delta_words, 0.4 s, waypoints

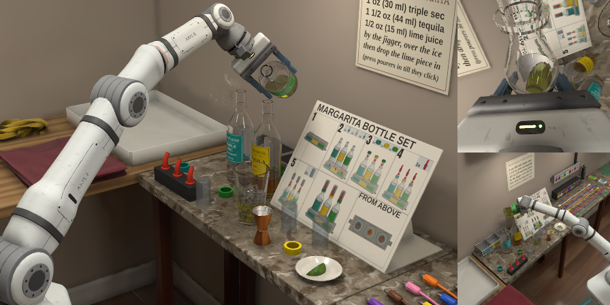R 126 530 1748, 71 70 8, -69 71 -14, 77. Base. Camera 865, 0 38 92, 100 0 0

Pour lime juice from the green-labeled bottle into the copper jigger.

R right 17 down 34 near 78 tipaway 6 cw 24 tipleft 11 close 10
